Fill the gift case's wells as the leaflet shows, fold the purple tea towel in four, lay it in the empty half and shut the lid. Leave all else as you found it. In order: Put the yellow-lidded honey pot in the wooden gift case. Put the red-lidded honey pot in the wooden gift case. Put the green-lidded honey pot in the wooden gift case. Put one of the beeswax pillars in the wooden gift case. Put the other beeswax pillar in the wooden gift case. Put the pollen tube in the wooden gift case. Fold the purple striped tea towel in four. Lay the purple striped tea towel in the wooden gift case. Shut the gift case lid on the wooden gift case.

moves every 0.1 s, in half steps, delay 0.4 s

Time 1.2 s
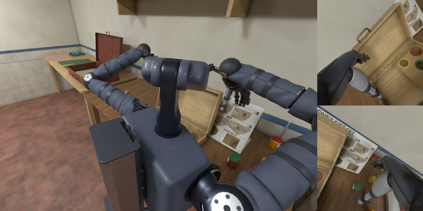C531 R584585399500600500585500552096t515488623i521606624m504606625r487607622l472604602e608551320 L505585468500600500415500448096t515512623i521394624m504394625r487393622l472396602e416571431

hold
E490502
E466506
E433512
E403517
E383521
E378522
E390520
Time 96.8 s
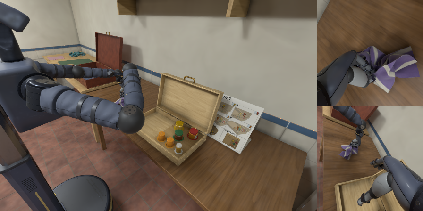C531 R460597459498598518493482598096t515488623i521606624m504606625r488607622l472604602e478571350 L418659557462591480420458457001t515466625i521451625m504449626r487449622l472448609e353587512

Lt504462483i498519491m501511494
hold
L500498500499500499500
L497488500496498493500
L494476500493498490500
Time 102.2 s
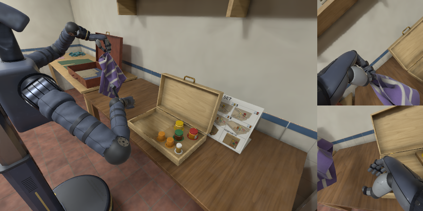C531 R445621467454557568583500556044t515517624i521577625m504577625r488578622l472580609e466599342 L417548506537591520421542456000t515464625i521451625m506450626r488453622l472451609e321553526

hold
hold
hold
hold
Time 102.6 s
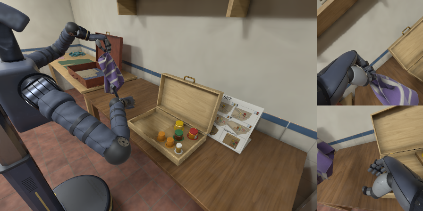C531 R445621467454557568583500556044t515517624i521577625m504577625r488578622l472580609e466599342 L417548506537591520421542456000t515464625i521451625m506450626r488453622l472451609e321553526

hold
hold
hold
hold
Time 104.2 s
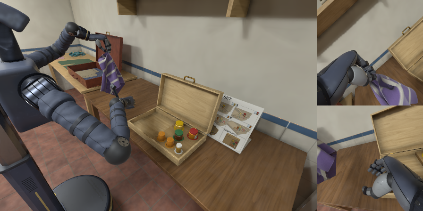C531 R445621467454557568583500556044t515517624i521577625m504577625r488578622l472580609e466599342 L417548506537591520421542456000t515464625i521451625m506450626r488453622l472451609e321553526

hold
hold
hold
hold
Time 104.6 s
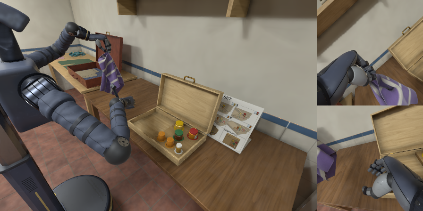C531 R445621467454557568583500556044t515517624i521577625m504577625r488578622l472580609e466599342 L417548506537591520421542456000t515464625i521451625m506450626r488453622l472451609e321553526

hold
hold
hold
hold
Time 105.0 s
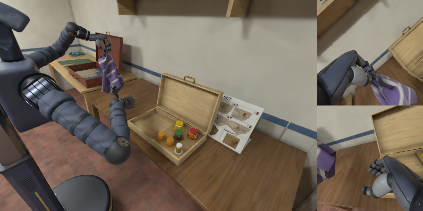C531 R445621467454557568583500556044t515517624i521577625m504577625r488578622l472580609e466599342 L417548506537591520421542456000t515464625i521451625m506450626r488453622l472451609e321553526

hold
hold
hold
hold
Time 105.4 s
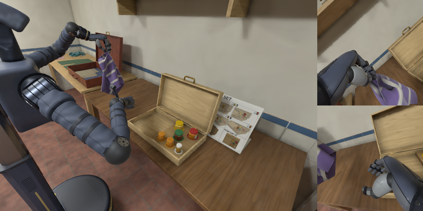C531 R445621467454557568583500556044t515517624i521577625m504577625r488578622l472580609e466599342 L417548506537591520421542456000t515464625i521451625m506450626r488453622l472451609e321553526

hold
hold
hold
hold
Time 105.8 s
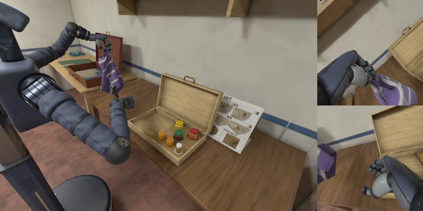C531 R445621467454557568583500556044t515517624i521577625m504577625r488578622l472580609e466599342 L417548506537591520421542456000t515464625i521451625m506450626r488453622l472451609e321553526

L499498499500504500500
L496496499500510500500
L496496499501514501500
L496496499500516500500e479502502
L497496497500518500500
L496494499500518500500
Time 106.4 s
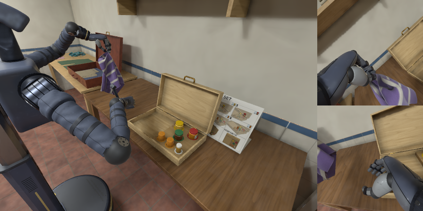C531 R445621467454557568583500556044t515517624i521577625m504577625r488578622l472580609e466599342 L417548506538591519420542458000t515464625i521451625m506450626r488453622l472451609e320553526

L496494499500518500500
L497496497500518500500
L497496497499518499500
L494494497499518499500
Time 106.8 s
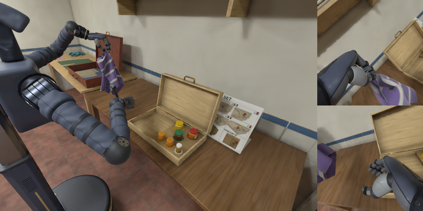C531 R445621467454557568583500556044t515517624i521577625m504577625r488578622l472580609e466599342 L417547505539591515415542469000t515464625i521451625m506450626r488453622l472451609e317554527

L494494497500516500500
L497494497500516500500
L497494497500518500500
L497496497500518500500
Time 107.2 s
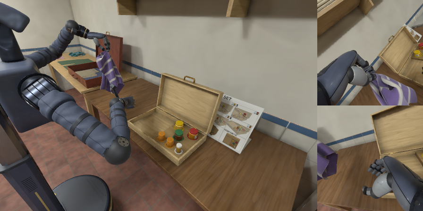C531 R445621467454557568583500556044t515517624i521577625m504577625r488578622l472580609e466599342 L416546504542591509412543481000t515464625i521451625m506450626r488453622l472451609e314556527

L497496497500518500500
L496494499500516500500
L496494499499516501500
L497494497500518500500
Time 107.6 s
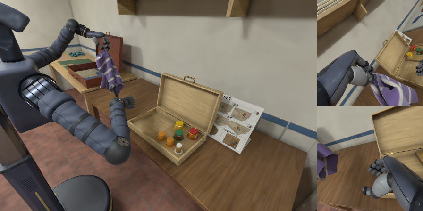C531 R445621467454557568583500556044t515517624i521577625m504577625r488578622l472580609e466599342 L415545504542591504410542493000t515464625i521451625m506450626r488453622l472451609e313557527

L497494497500518500500
R500500503500498500500 L497496497500518500500
R499498516503494503500 L497496497500518500500
R501496534506490506500e510500527 L497496497500516500500
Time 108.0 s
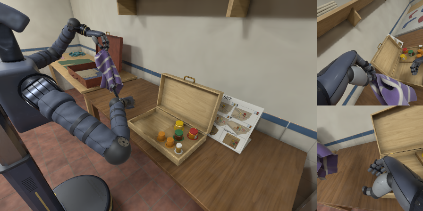C531 R445621467454557568583500556044t515517624i521577625m504577625r488578622l472580609e466599342 L414544503542591498409542505000t515464625i521451625m506450626r488453622l472451609e312559527

R501496554509484508500e515500545 L499496499499516501500
R500494569510480510500 L497494500499518501500
R500492581513476513500 L497494500500518500500
R498490585513474513500 L497496497499516499500
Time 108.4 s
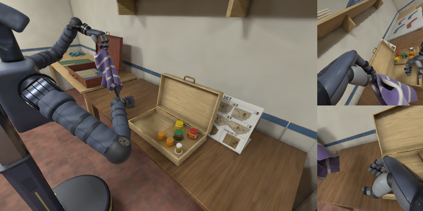C531 R444621469451556567581500559044t515517624i521577625m504577625r488578622l472580609e467599343 L414543502541591492411542517000t515464625i521451625m506450626r488453622l472451609e314560527

R498492574511480511500 L497496497500514500500
R497496561509484508500 L497496497500512500500
R492498554507486507500 L497494497500512500500
R485502553506490506500 L499496499500510500500
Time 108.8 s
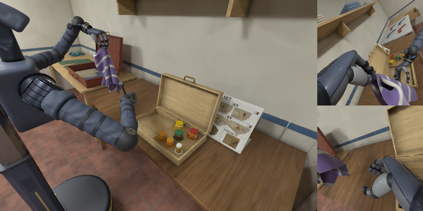C531 R444619485436545562570501571044t515517624i521577625m504577625r488578622l472580609e471599356 L413541502540591487414542529000t515464625i521451625m506450626r488453622l472451609e316561527

R474510550504492504500 L499498499500508500500
R471512539 L499500499500506500500
R476510524501498501500
R489508509
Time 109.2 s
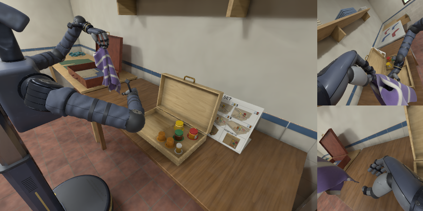C531 R442618499426537556560500580044t515517624i521577625m504577625r488578622l472580609e476589373 L413541501538591483417542537000t515464625i521451625m506450626r488453622l472451609e318562527

hold
hold
R500500500
hold
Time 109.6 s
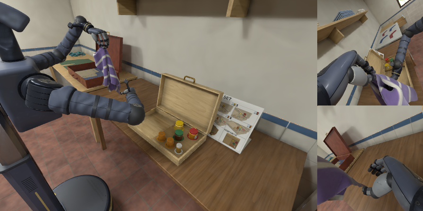C531 R435621506423534554557500582044t515517624i521577625m504577625r488578622l472580609e475589384 L412541501538591481418542540000t515464625i521451625m506450626r488453622l472451609e319562527

hold
hold
hold
hold
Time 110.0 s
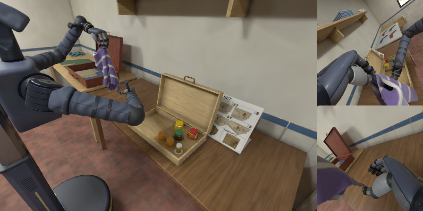C531 R436621506423534554558500582044t515517624i521577625m504577625r488578622l472580609e475590384 L413541501538591481418542540000t515464625i521451625m506450626r488453622l472451609e319562527

hold
hold
hold
hold
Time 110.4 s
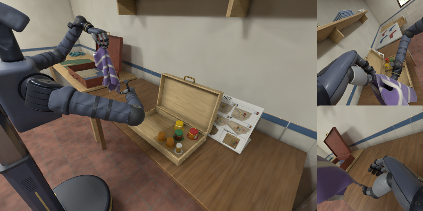C531 R436621506423534554558500582044t515517624i521577625m504577625r488578622l472580609e475590384 L413541501538591481418542540000t515464625i521451625m506450626r488453622l472451609e319562527

hold
hold
hold
R497500500
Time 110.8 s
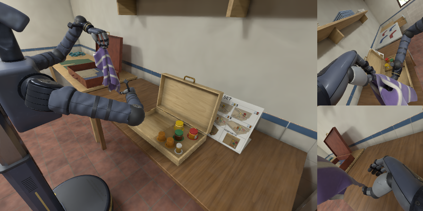C531 R436621506423534554558500582044t515517624i521577625m504577625r488578622l472580609e475590384 L413541501538591481418542540000t515464625i521451625m506450626r488453622l472451609e319562527

R484504496
R470510493t500504500i500496500m500496500r500495500l500496500
R463512501i500498500m500499500l500495500
R463514512t501515497i500493499m500497499
